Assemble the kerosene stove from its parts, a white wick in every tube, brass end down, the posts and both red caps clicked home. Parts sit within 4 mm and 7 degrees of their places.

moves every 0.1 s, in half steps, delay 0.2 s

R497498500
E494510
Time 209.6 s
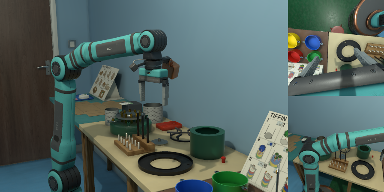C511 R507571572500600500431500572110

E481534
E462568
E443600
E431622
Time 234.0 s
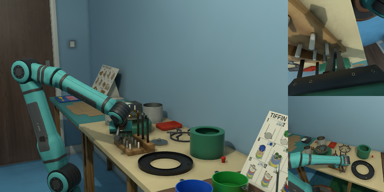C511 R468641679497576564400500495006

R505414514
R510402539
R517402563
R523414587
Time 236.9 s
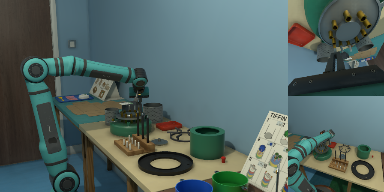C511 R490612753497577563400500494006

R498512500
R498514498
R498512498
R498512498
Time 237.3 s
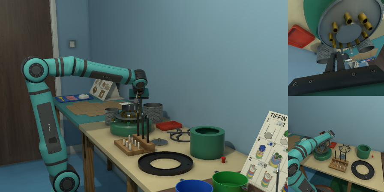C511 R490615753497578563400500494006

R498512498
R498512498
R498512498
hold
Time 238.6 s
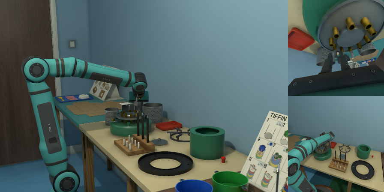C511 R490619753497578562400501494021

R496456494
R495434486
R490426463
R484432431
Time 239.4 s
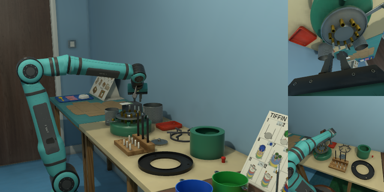C511 R488605743497578563400501494021

R471506370
R469508368
R469510368500500502500
R469514368
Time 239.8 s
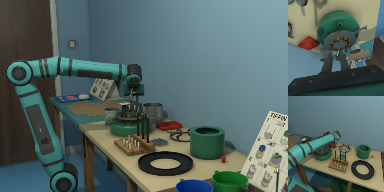C511 R483603722497577564400501495021

R471522370
R471528370
R473540374
R472554380
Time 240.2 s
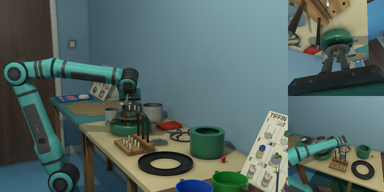C511 R478606697497576564400500495021

R476570393
R479582409
R484588431500500500500
R488584455
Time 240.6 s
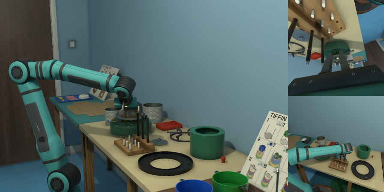C511 R474614680497576564400500495021

R493570474
R495552488
R496532494
R498516498
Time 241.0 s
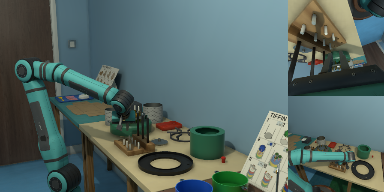C511 R472629671497576565400500495021

hold
hold
hold
R498510498
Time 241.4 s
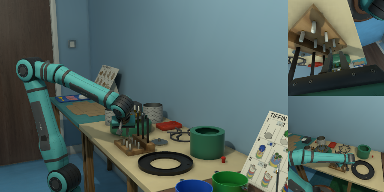C511 R472632670497576565400500495021

R498524498
R498538498
R500544498
R500540498
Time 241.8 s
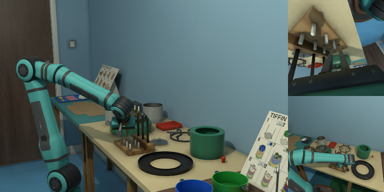C511 R472635670497576564400500495021

R498530498
hold
hold
hold
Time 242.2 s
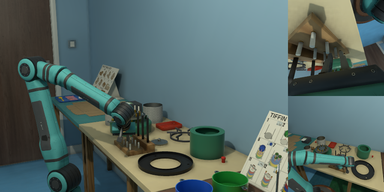C511 R472641670497576565400500495021

R500500500500498500478
hold
hold
hold
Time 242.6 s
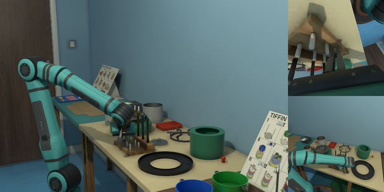C511 R472642670496576564400500494007

R498496498
R498484498
R498464500
R497434510
R496412526
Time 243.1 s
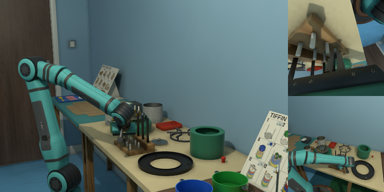C511 R472640670496576564400500494006

R497404556
R495412588
R493426612
R492438626
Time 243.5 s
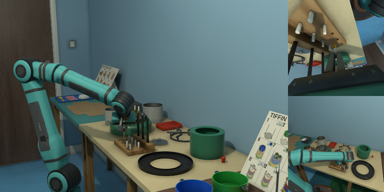C511 R472627676496577564400500494006

R492448632
R493456634
R491460636
R493460636
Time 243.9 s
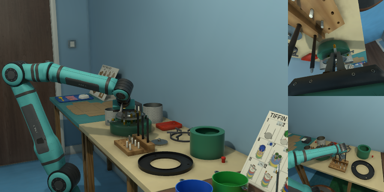C511 R471616700496577563400500494006

R493460636
R493460636
R493464638
R493466638
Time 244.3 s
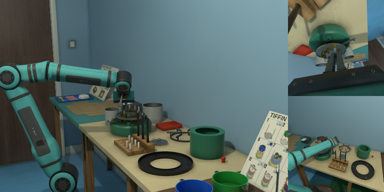C511 R470610720496577563400500494006

R493476636
R494486630
R493508610
R495526586
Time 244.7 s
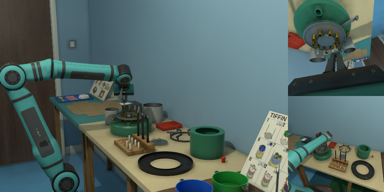C511 R469605743496577564400500494006

R497534552
R498534526
R499522508
hold
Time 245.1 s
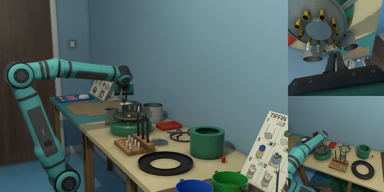C511 R469610757496576564400500494006

hold
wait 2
R498504500
R498508500
R498512498
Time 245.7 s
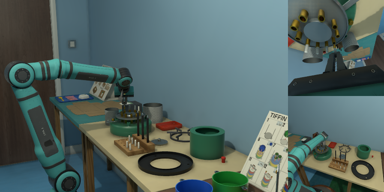C511 R468611757496576564400500494006

R500512498
R500512498
R498512498
R498512498
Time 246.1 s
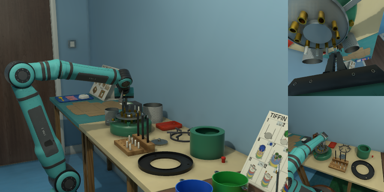C511 R468613757496576564400500494006

R498512498
R498512500
R498512500
R498512498
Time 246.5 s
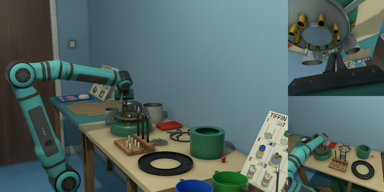C511 R468616757496576564400500494006

R500512498
hold
hold
R498500498
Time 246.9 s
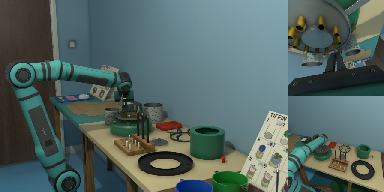C511 R468618757496576564400500494006

hold
hold
R498500500500500500515
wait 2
R498498498
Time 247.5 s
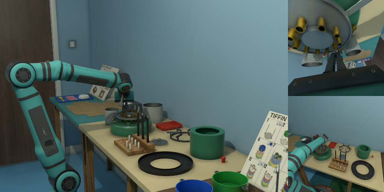C511 R469619757496576565400500494009

R498490498
R498476498
R500458494
R501440484
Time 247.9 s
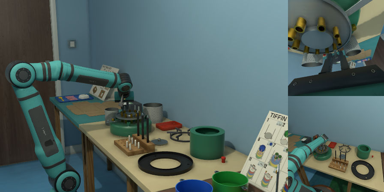C511 R469618757496576565400500494021

R507432458
R513438425
R521450395
R524464379
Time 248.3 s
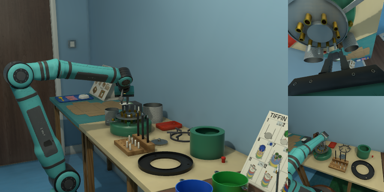C511 R470608751496576565400500494021

R524474371
R524482367
R524486365498502500500
R526486365
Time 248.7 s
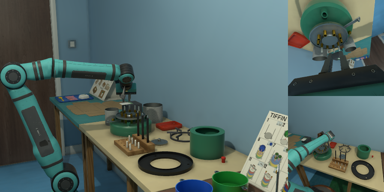C511 R473603733496576565400500494021

R526488365
R525490365
R525496365
R525504365
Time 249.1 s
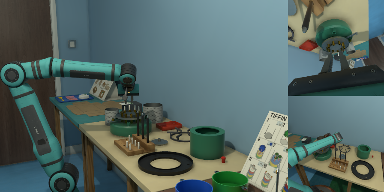C511 R478600711497576565400501495021

R525518365
R525532369
R522552377
R520572389
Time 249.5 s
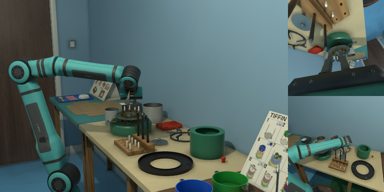C511 R482602689497576565400501495021

R515590407
R512604429
R507604450
R504596470
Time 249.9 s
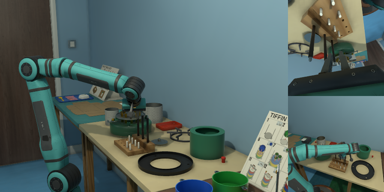C511 R486613671497576565400500495021

R501574484
R498554492
R498532498
R498516500
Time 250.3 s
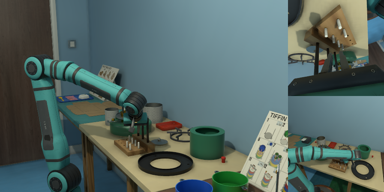C511 R487630666497576565400500495021

R498504500
hold
hold
hold
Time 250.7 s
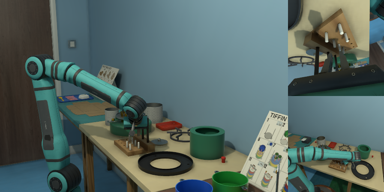C511 R487632666497576564400500495021

hold
hold
R496498502
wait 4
R498510498
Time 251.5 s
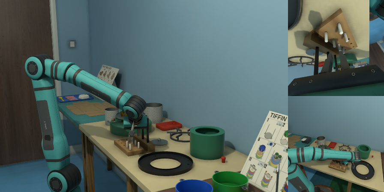C511 R486632666497576564400500495021

R498522498
R498536498
R498542500
R498540500
R498530500
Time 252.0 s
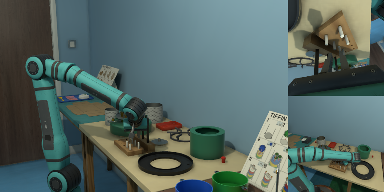C511 R486635666497576564400500495021

R498516500
R498506500
hold
hold
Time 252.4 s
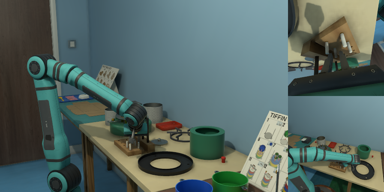C511 R486641666497576565400500495021

R498498500500500500478
hold
hold
hold
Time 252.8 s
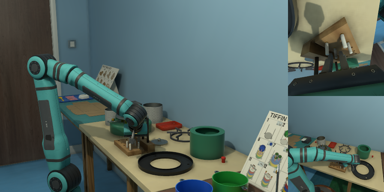C511 R486642666497576564400500495009

R498490500
R498474500
R498446500
R498412500
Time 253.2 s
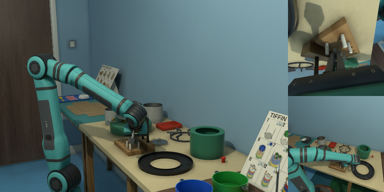C511 R486641666497576564400500495006

R500386506
R499368514
R498364530
R499366548
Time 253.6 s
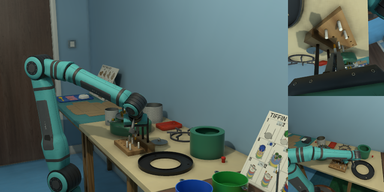C511 R487627666497577564400500495006

R500378570
R503394590
R504416610
R505438624
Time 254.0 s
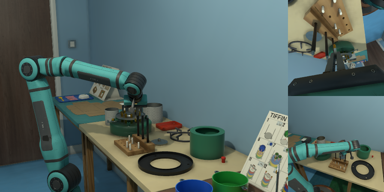C511 R487605675497577564400500495006

R505458634
R506476641
R506490643
R506500643
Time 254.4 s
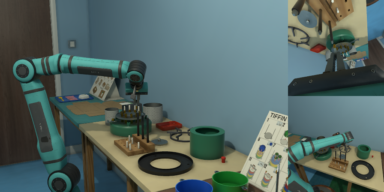C511 R488595698496577564400500495006

R506508643
R506516641
R506526637
R507540629502500500500
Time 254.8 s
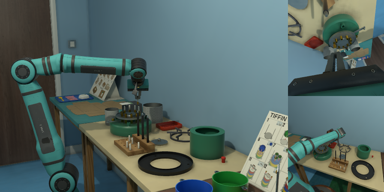C511 R490595719496577564400500495006

R504554608
R501562582
R501562552
R500550526
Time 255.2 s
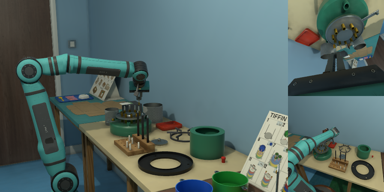C511 R491602740496577564400500494006

R499534510
R498518502
hold
hold
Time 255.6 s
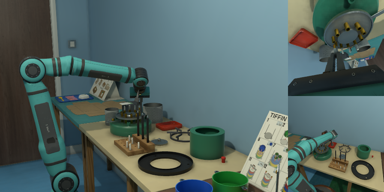C511 R491611745496577564400500495006

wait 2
R498502500
R498508500
R498512500
R498512500
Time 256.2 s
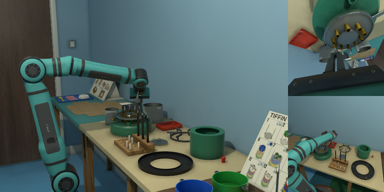C511 R491612745496577564400500495006

R498512498
R498512498
R498514500
R500512500
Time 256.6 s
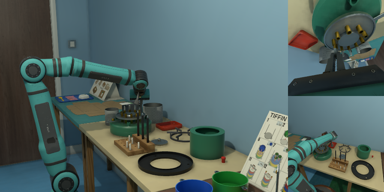C511 R491614745496577564400500494006

R498512500
R498512498
R498512498
R498512498
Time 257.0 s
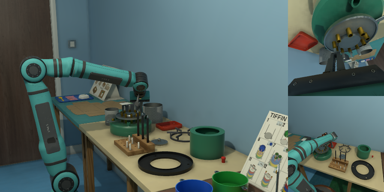C511 R491616745496577564400500495006

R498508500
hold
hold
hold
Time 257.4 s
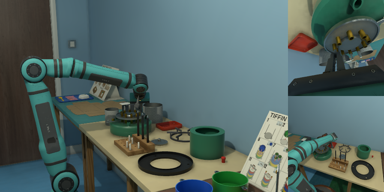C511 R491619745496577564400500495006

R498498500500500500515
hold
hold
hold
R500490498
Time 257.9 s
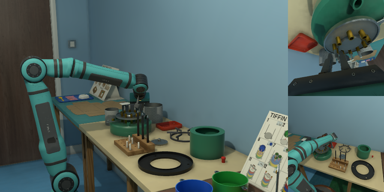C511 R491619745496577564400500495021

R500476498
R498456492
R495438482
R488430455
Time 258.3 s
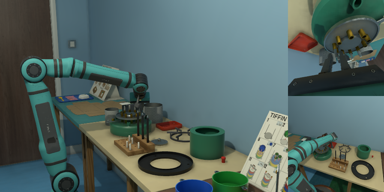C511 R491617745496577564400500495021

R484436421
R478450391
R475464372
R473474366
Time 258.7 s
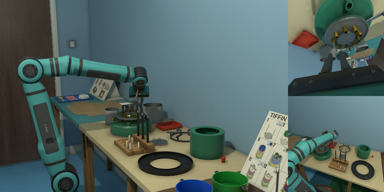C511 R490606736496576564400500495021

R473480362
R475484362
R476486360
R476490360
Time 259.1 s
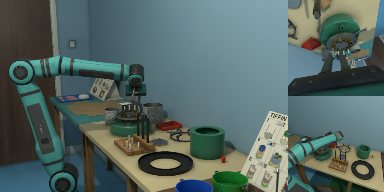C511 R485602714497576565400500495021

R473496360
R473508362
R473524366
R475546372
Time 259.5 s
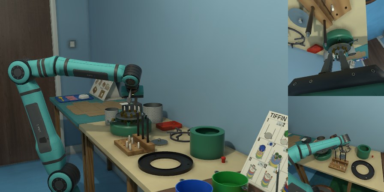C511 R482600691497576565400500495021

R478570385
R481592403
R486606425
R489608449
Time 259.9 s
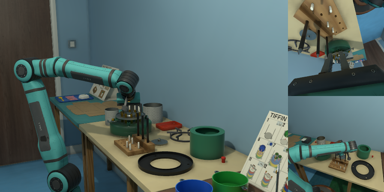C511 R478606672497576565400500495021

R492600468
R495580484
R496558492
R496534496
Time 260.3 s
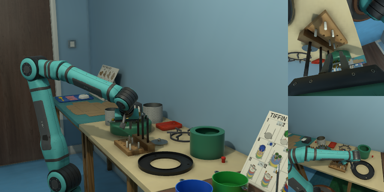C511 R476624662497576565400500495021

R496516498
hold
hold
hold
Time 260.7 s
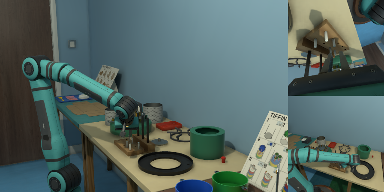C511 R476632661496576564400500495021

R498510498
R498524498
R498538498
R498544500
R498540500
